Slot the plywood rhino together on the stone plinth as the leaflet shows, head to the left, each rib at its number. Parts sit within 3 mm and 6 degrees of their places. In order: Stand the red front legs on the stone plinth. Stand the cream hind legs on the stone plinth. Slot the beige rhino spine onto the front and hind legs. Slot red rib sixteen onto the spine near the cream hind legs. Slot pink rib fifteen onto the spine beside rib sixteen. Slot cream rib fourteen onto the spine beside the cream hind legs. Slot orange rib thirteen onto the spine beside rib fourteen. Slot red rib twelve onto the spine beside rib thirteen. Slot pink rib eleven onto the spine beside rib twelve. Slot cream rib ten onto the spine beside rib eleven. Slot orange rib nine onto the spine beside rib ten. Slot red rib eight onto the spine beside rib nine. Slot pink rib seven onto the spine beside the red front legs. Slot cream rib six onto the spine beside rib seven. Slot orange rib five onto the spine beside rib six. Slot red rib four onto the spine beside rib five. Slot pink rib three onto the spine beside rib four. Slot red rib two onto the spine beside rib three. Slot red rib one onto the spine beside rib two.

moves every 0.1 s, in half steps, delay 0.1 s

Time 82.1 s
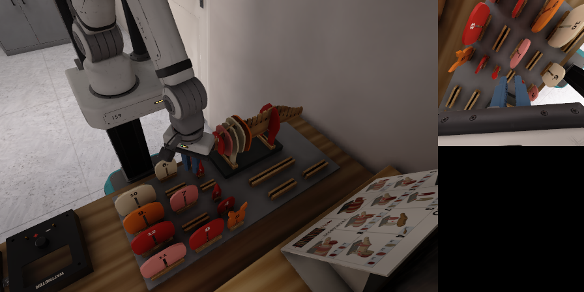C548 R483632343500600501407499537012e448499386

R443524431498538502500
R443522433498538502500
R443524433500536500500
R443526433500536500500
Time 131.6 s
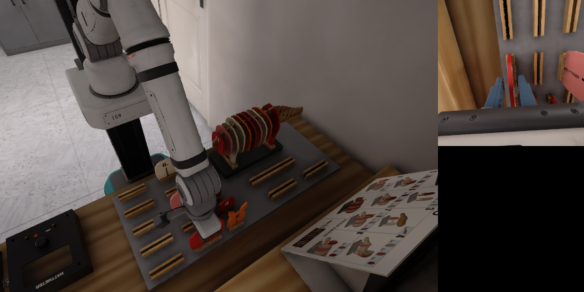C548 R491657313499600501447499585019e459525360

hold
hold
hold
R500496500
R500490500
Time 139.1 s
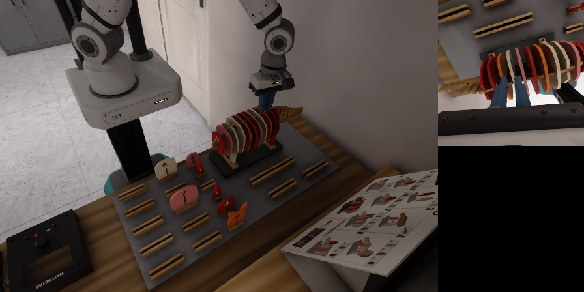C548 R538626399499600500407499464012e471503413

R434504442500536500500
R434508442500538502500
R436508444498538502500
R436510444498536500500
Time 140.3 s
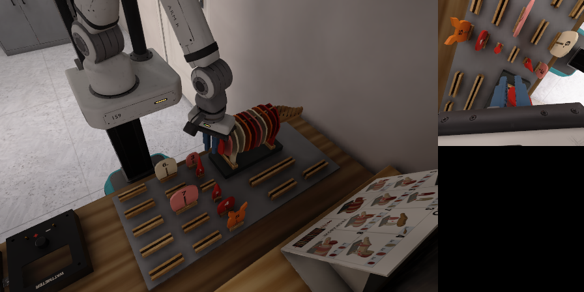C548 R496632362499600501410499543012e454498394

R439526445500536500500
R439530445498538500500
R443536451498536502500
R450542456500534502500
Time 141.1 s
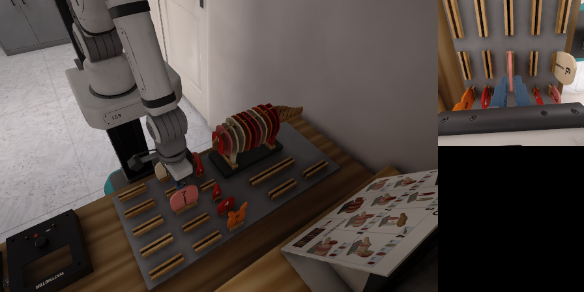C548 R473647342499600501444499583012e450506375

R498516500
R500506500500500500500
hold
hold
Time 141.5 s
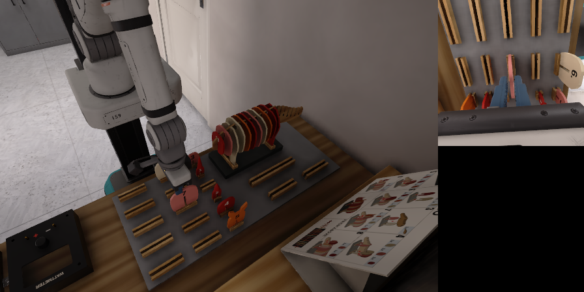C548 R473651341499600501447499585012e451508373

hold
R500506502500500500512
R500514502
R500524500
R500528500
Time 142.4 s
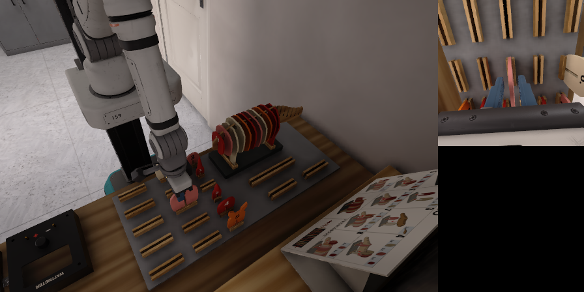C548 R473659341499600501447499585024e454513368

R500504500
hold
hold
R500500500500500500476
hold
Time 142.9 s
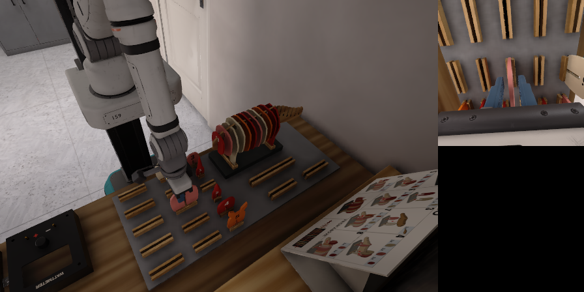C548 R473660341499600501447499585024e455514367

hold
hold
hold
hold
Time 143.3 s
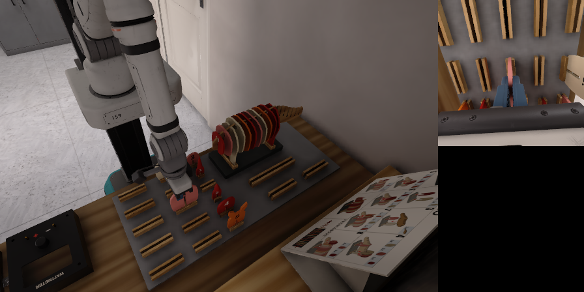C548 R473660341499600501447499585006e455515367

R500496500
R500490500
R500478500
R500464500500498500500
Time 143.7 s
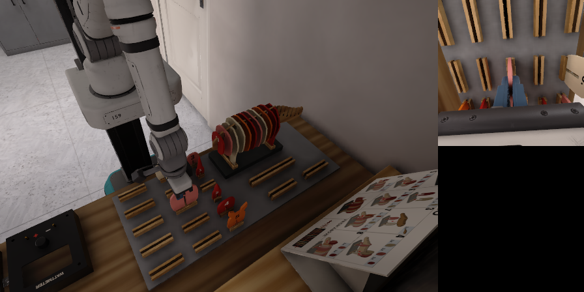C548 R473659341499600501447499585005e454514368

R500450502500492500500
R502434504500484500500
R507420507500476500500
R512410513500470500500
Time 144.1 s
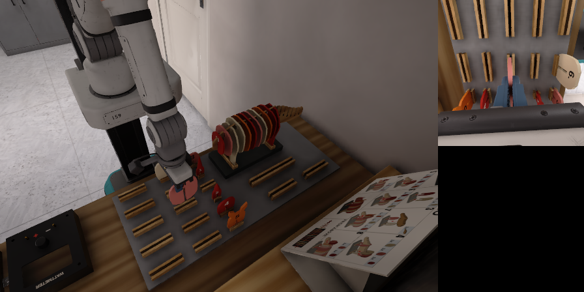C548 R473647342499600501440499580005e450507374

R521406520500466500500
R532404526500466502500
R543410535502466502500
R550420544502466500500
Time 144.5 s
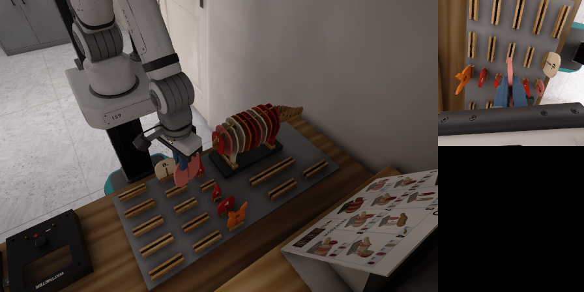C548 R479627346499600500422499563005e444496388

R557430549500466500500
R565440554500466500500
R572450559502466500500
R575460563502466500500
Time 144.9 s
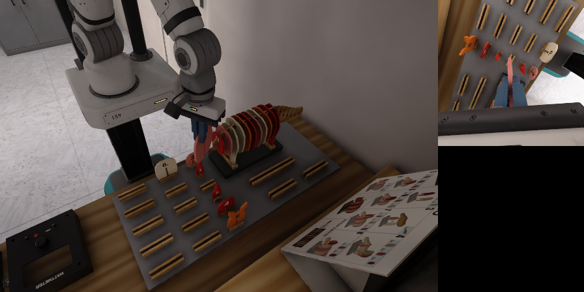C548 R491613357499600500409499541005e442491401

R577468567500466500500
R577476569500464498500
R579484569502464498500
R579488567502466500500
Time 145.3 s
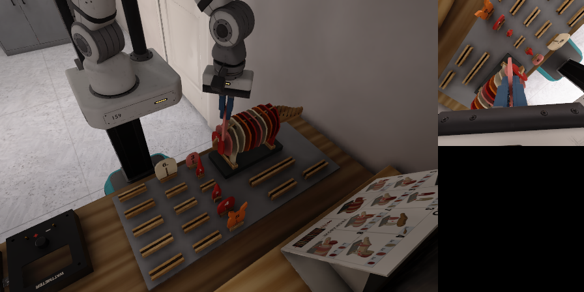C548 R506607370499600500402499520005e445490408

R579492567502466500500
R581492568500466500500
R580494571500466500500
R581496568502466498500
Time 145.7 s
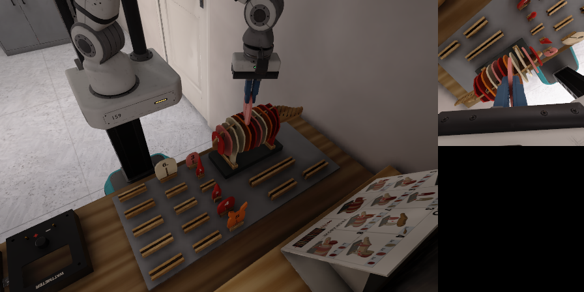C548 R525605386498600500400498491005e453492412

R579498569502466498500
R579500569500466500500
R577504567500466500500
R575508563502468500500
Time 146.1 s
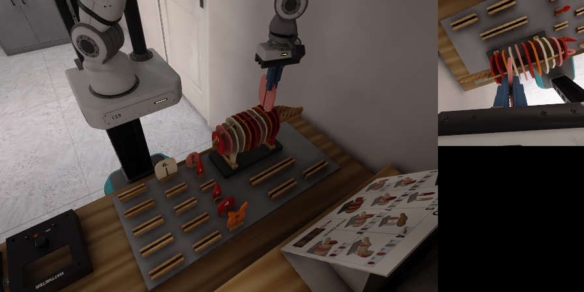C548 R541605401498600499406498466005e463497416

R561512553502474500500
R547518540500478498500
R532522528500484498500
R516520514500490500500
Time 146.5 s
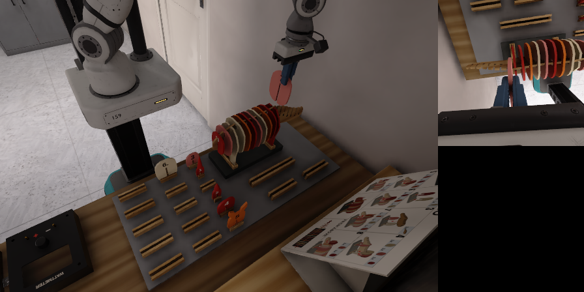C548 R554608411499600499414499449005e473503420

R504512503
hold
hold
R500500500
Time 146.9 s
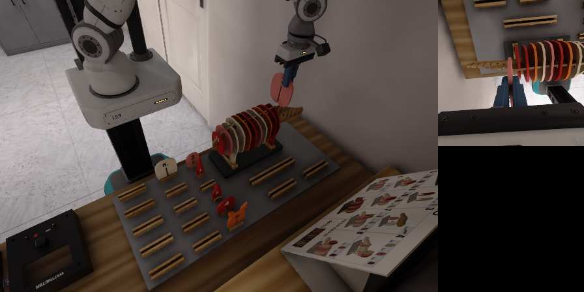C548 R555610412499600500415499447005e476505421

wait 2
R500502502
R500512502
R500524500
R500534500
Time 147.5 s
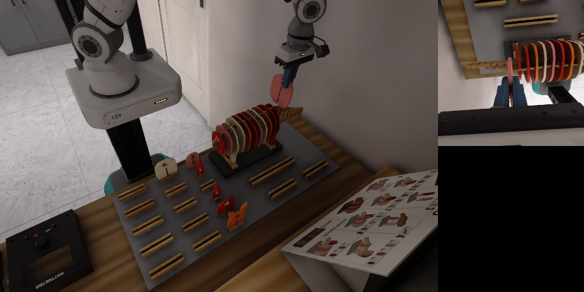C548 R555612412499600500415499447005e476506421

R500540500
R500542500
R500538500
R500538500
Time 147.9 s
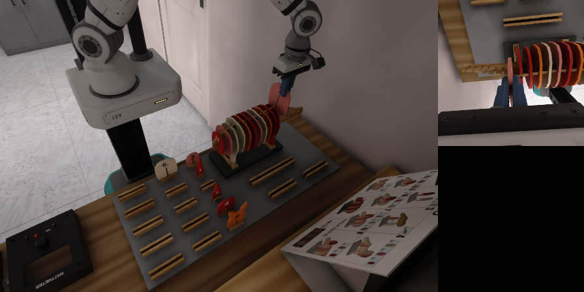C548 R555621412498600500415498447005e480508420

R500544500
R500544500
R498540498
R498536500
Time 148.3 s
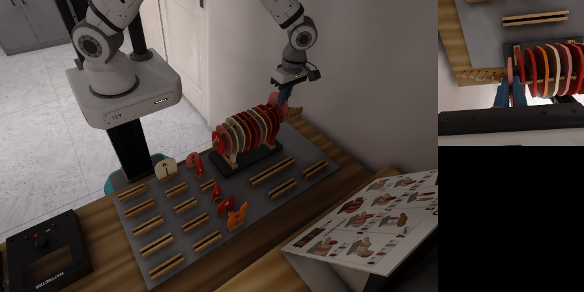C548 R555630412498600500415498447005e483512420

R500538500
R500536500
R500530500
R498520500
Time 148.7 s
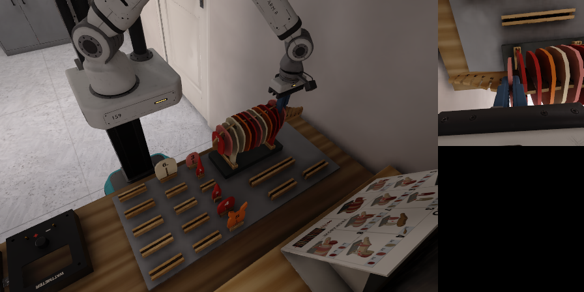C548 R555637412498600500415498447005e487516419

hold
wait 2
R500504500500500500510
R500504500500500500507
hold
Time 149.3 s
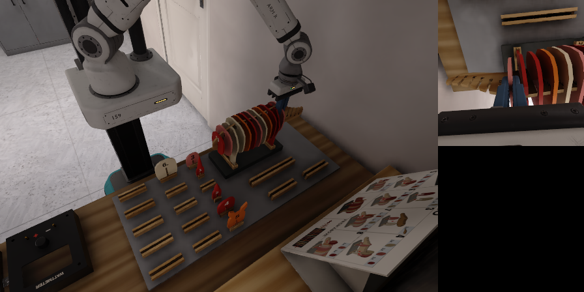C548 R555639412499600500415499447005e488517419

hold
R500496502
R500488500
R500476500
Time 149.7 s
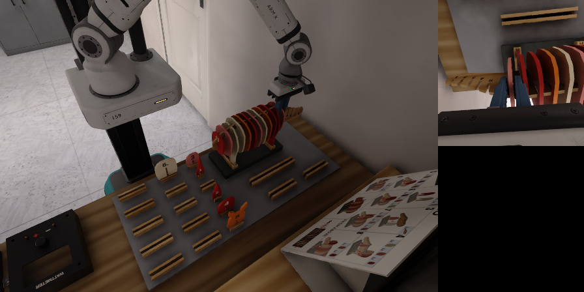C548 R555639412498600500415499447012e488517419

R500458500
R498444500
R483434494504508499500
R464434486506518499500
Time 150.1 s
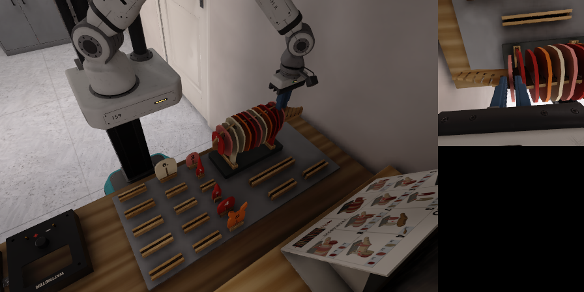C548 R555631412499600500415499447012e484513420

R440454475508528497500
R421482468510532499500
R413500463510534499500
R410506461510534499500
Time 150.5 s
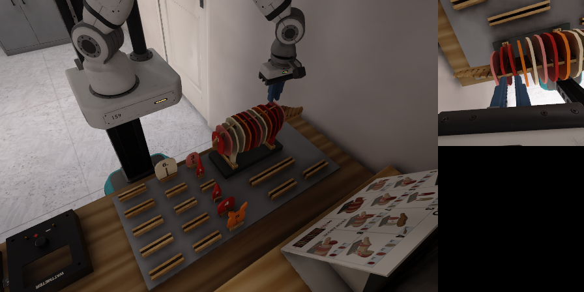C548 R543622407501600505407503463012e473503417

R409508463510536499500
R411510463512536498500
R413514463512534498500
R413516463510534499500
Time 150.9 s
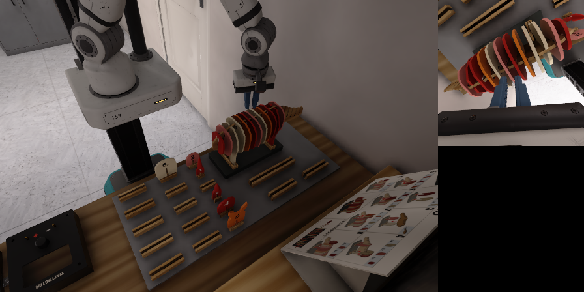C548 R527623400504599511401506485012e462497411

R413516465510534499500
R413516465510534497500
R413518463510534499500
R413520463510534499500
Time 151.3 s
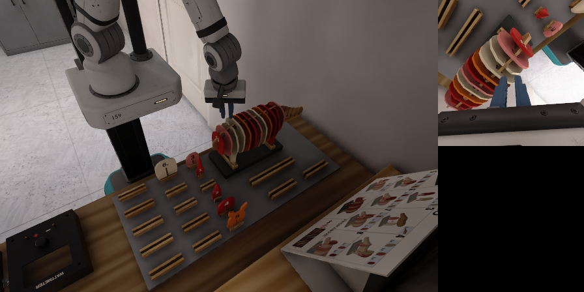C548 R506627392511598519401508515012e453493406

R415522462510534499500
R415522462510534499500
R415522462510534499500
R415524462510536499500
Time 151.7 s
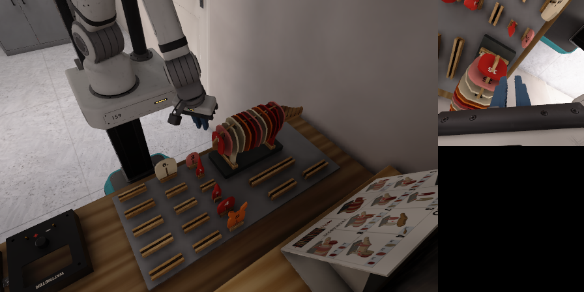C548 R490631385517596522407508537012e445492399

R415528464510536499500
R417532464510534499500
R419534464510534499500
R421538464510534499500
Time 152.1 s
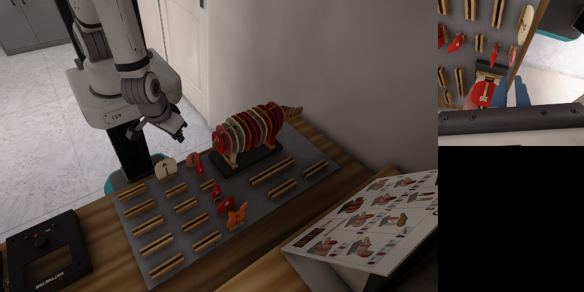C548 R470637376526594524422505563012e438494388

R428544469510532499500
R438548474508528499500
R457548481506524499500
R476544489506518499500
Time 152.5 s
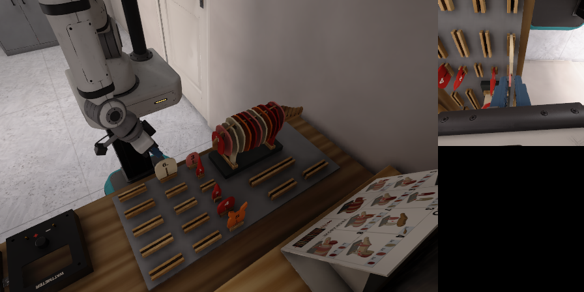C548 R455646369533591524439501579012e430501372

R494532497504510499500
R502520502500504500500
R502510502
hold
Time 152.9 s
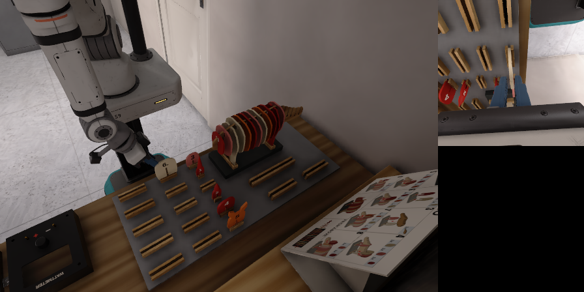C548 R452653368536590524447499584012e429508363

hold
hold
R504504503500500500512
R506512503
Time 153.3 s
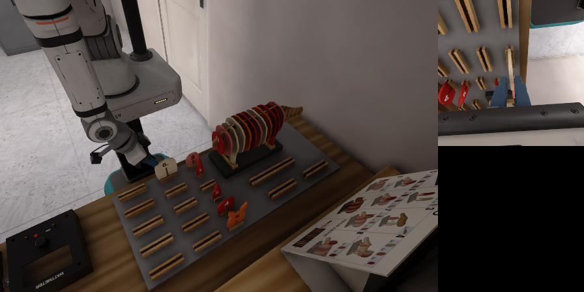C548 R452654368536590523447499584012e429508363

R509520505
R509524507
R509524507
R509522505
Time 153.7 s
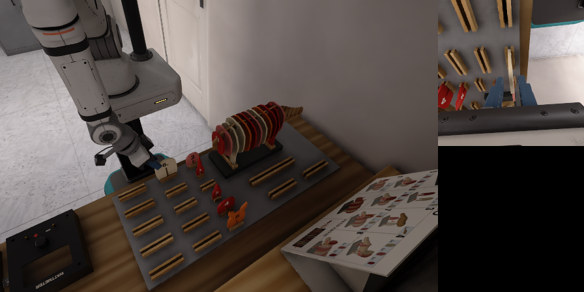C548 R454657369536590524447499584024e431511360

R506516503
R504510503
hold
hold
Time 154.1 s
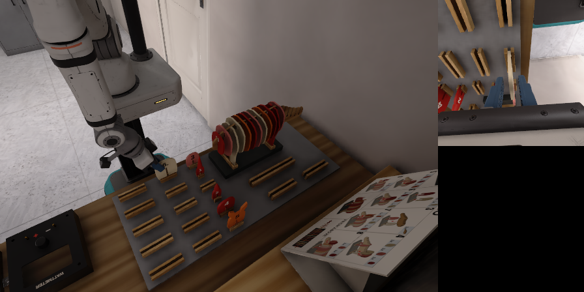C548 R455661370536590523447499584024e434515357

hold
R500500500500500500476
hold
hold
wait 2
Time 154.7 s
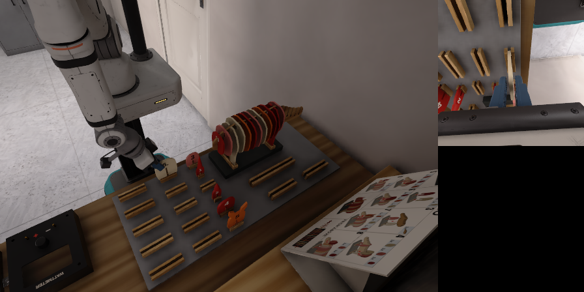C548 R455661370536590523446499584009e434515357

hold
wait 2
R500496500
R500490500
R500480500
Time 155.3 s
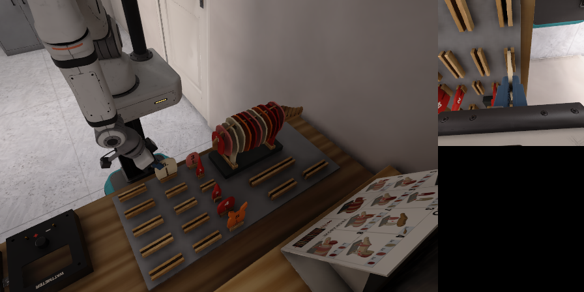C548 R455661370536590523446499584005e434515357

R498466500500498500500
R500452502500494500500
R504436503500486500500
R511424507500478500500
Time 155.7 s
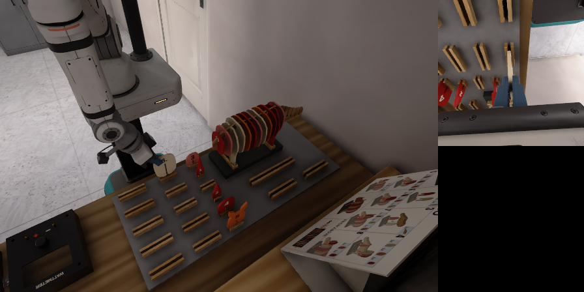C548 R455654370535591524445499584005e432508363

R518414512500472500500
R528410517502468500500
R541410521502468500500
R554418525500468500500
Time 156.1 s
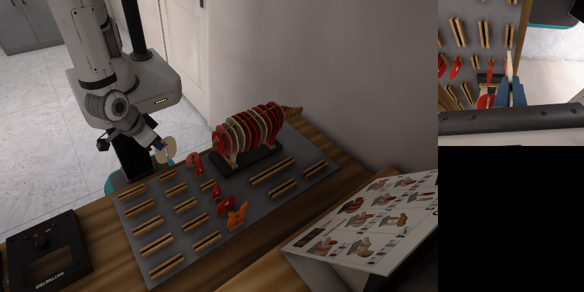C548 R458639372531591529432499574005e431495382

R564426530500468500500
R573436533502468500500
R579444534502468500500
R581454536502468498500
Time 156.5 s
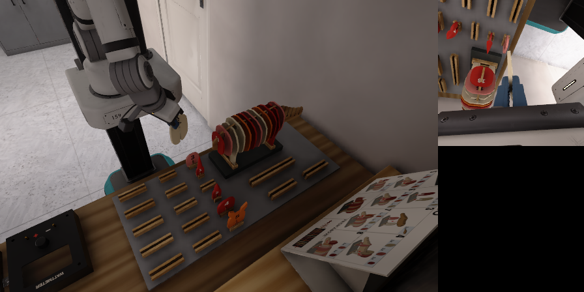C548 R472621378521591536415499553005e432489398

R585460538502468498500
R587466537502468498500
R591472537500468500500
R592476539500468500500
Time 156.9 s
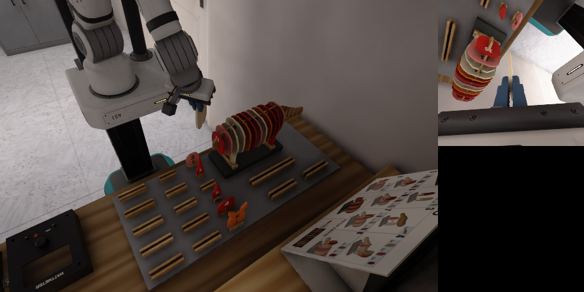C548 R487613385513591540406499534005e438489404

R592482541502468498500
R592484539502470498500
R592486539502470500500
R592488539500468500500
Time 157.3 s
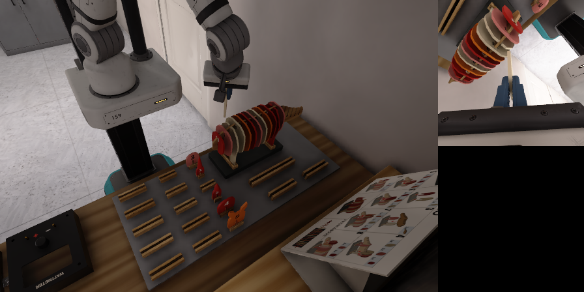C548 R509607394502591542400499508005e449492405

R594490539500468498500
R594492539502468498500
R592494539502470500500
R592498539500470500500
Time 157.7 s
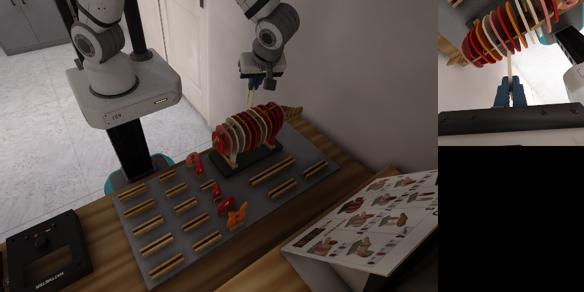C548 R529605402492590542401499484005e463499407

R594502539500468498500
R589508537502468498500
R581514534502472500500
R566524528500476500500
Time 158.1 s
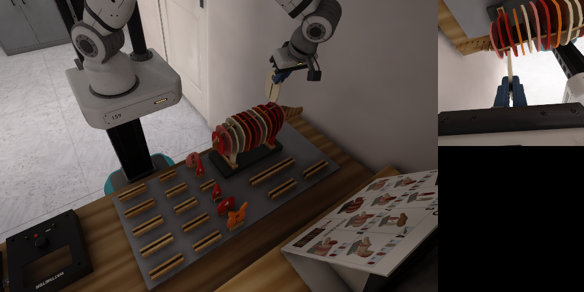C548 R548606410483590539408499461005e479510409

R547532518500480498500
R528530511500486498500
R513524504500492500500
R504514501
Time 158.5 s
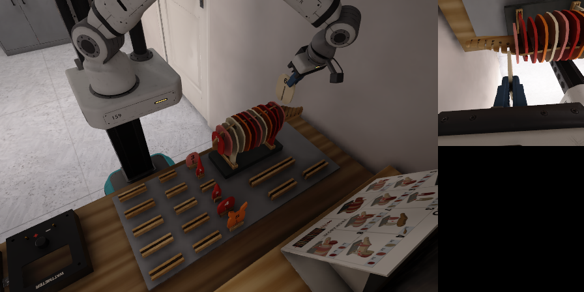C548 R559611415477590536414499449005e489520411

R500506500
hold
hold
hold
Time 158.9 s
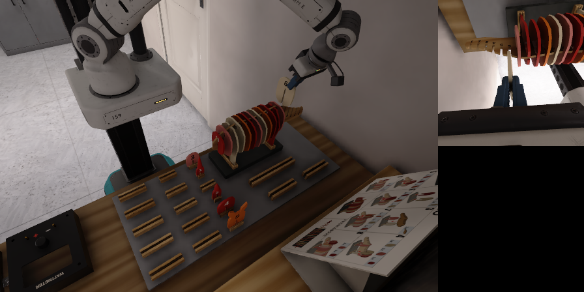C548 R560613415476590536415499447005e491522411

R500502502
R500506502
R500518502
R500528500
R500536500
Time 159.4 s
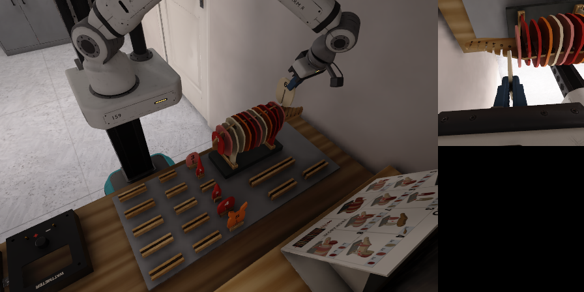C548 R560615415476590536415499447005e491523411

R500538500
R500536500
R500534500
R500536500
